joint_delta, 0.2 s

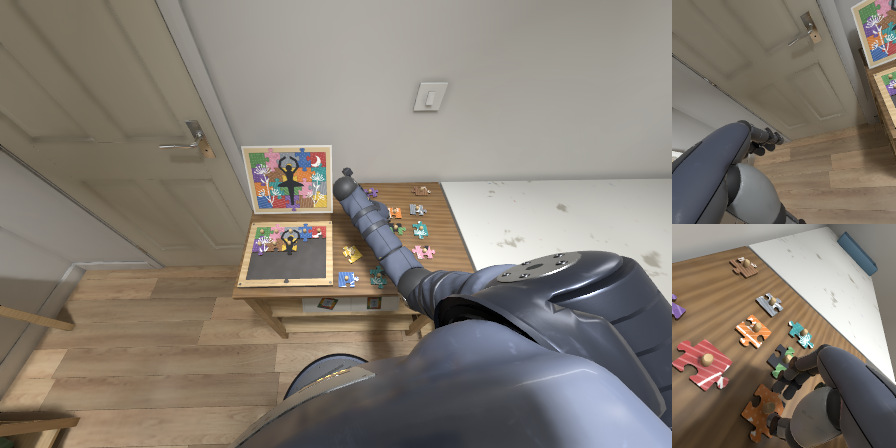R joints 20 10 -7 83 -24 -115 104, 485 -354 46, 0 0 -100, -34 -94 0, 22, tips 15 28 124, 24 65 125, 7 66 125, -10 40 66, -22 39 59. L joints 48 117 -36 143 89 -55 42, 351 355 386, 0 0 -100, -100 0 0, 96, tips 15 12 123, 21 -106 124, 4 -106 125, -13 -107 122, -28 -104 102. Torso joints 796. Base. Head -26 54. Camera 116 -32 698, 53 -26 -81, -44 -90 0

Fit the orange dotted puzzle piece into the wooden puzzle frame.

R501500499498498500501501t500500500r499500500l500500500 L499499501500500499500500 B500500500
